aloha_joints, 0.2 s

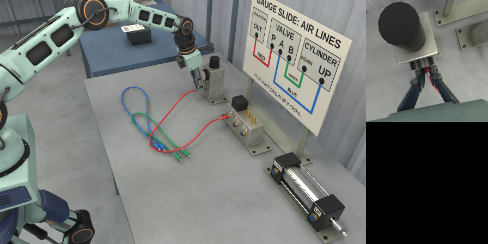R joints -34 68 -19 51 13 48 22, 710 299 64, 29 0 -96, 0 -100 0, 13. Torso joints 380. Base. Camera 255 -661 760, 29 71 -64, 93 -37 0
[-0.599, 1.194, -0.335, 0.882, 0.233, 0.837, 0.377, 0.09, 0.380, 0.000, 0.000, 0.000]

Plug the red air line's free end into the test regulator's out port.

[-0.611, 1.174, -0.337, 0.928, 0.231, 0.800, 0.380, 0.00, 0.380, 0.000, 0.000, -0.001]
